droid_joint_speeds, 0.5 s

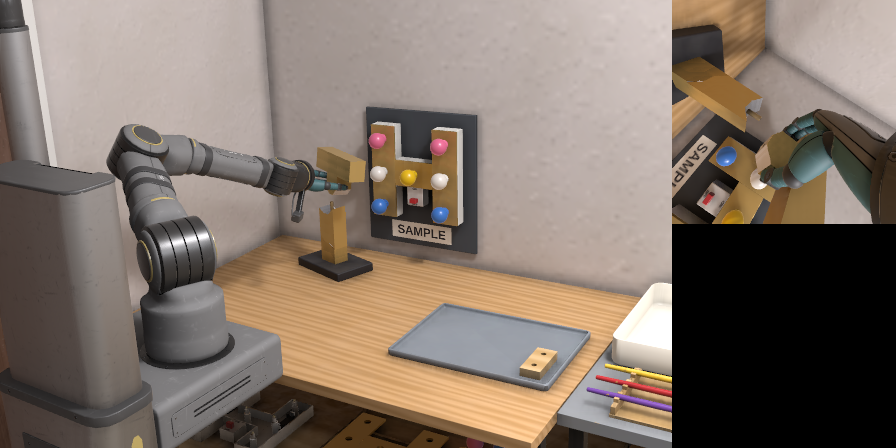R joints -66 64 -69 97 -16 -31 -8, 676 142 206, 84 -45 -31, 47 88 0, 43, tips 13 10 104, 18 65 105, 4 65 105. Torso joints 535. Base. Camera -860 -980 759, 76 56 -32, 58 -81 -5

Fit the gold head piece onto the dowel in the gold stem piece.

[0.09, 0.21, 0.03, -0.11, 0.19, -0.33, -0.16, 0.66, 0.000, 0.000, 0.000, 0.000, 0.000, 0.000, 0.000, 0.000, 0.000, 0.000, 0.000, 0.000, 0.000]
